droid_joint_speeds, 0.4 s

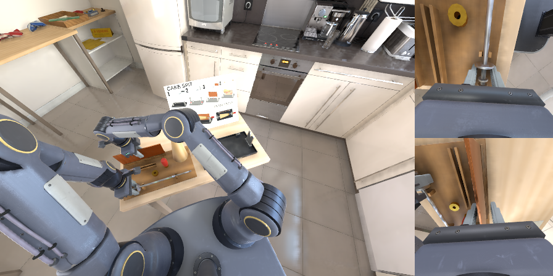R joints -35 78 22 49 -46 81 -29, 500 172 844, 6 -17 -98, 100 0 6, 31. L joints -13 36 -31 126 16 20 63, 349 231 774, 0 -14 -99, -100 1 0, 30. Torso joints 470. Base. Camera 42 -23 1474, 55 -20 -81, -34 -94 0

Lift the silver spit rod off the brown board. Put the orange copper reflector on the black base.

[0.00, 0.01, 0.00, -0.01, 0.00, 0.01, 0.00, 1.00, 0.00, -0.01, -0.01, 0.00, 0.00, 0.01, 0.00, 1.00, 0.000, 0.000, 0.000, 0.000]
